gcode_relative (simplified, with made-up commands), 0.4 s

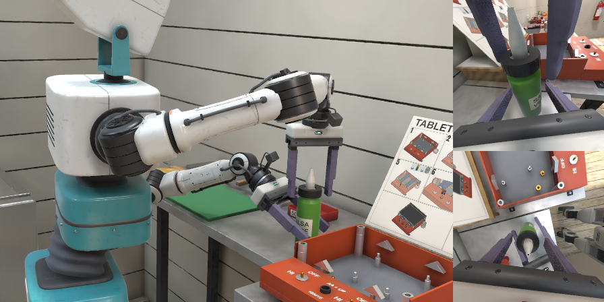R 528 -101 159, -1 0 -100, -99 16 1, 85. L 538 -116 57, 42 -76 -50, -87 -49 0, 90. Base. Camera -167 -1221 572, 38 90 -24, 92 -38 4

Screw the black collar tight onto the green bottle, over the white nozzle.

T1 G91 G1 X0.0 Y0.0 Z64.5
T2 G91 G1 X-24.3 Y42.4 Z27.9
